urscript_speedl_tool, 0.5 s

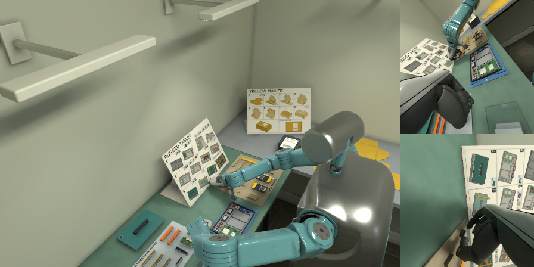R 83 1131 1228, 20 78 59, -95 0 31, 12, tips 17 28 107, 18 66 108, 7 43 74. L 4 1074 831, 0 100 0, -13 0 -99, 0, tips 21 -44 80, 17 -47 124, 6 -43 74. Base. Camera 1145, -1 55 84, 100 2 0

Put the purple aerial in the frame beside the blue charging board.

speedl(in_tool([0.004, 0.000, 0.006, 0.00, -0.01, 0.00]), a=5) # right
rq_move(235) # right
set_thumb([0.000, 0.012, 0.000]) # right
set_index([0.001, -0.010, 0.000]) # right
set_middle([0.000, 0.000, 0.000]) # right
speedl(in_tool([0.000, 0.000, 0.000, 0.00, 0.00, 0.00]), a=5) # left
rq_move(255) # left
set_thumb([0.000, 0.000, 0.000]) # left
set_index([0.000, 0.000, 0.000]) # left
set_middle([0.000, 0.000, 0.000]) # left
set_base([0.000, 0.000, 0.000])
